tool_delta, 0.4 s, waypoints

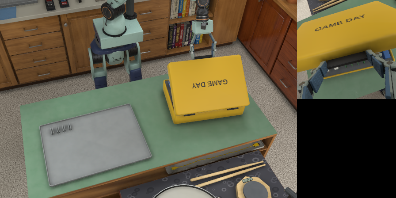R 315 1149 1365, 9 89 -45, -98 1 -19, 100. Base. Camera 2294, 2 74 67, 100 -2 0

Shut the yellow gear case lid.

R418500556499482500494 B500500500
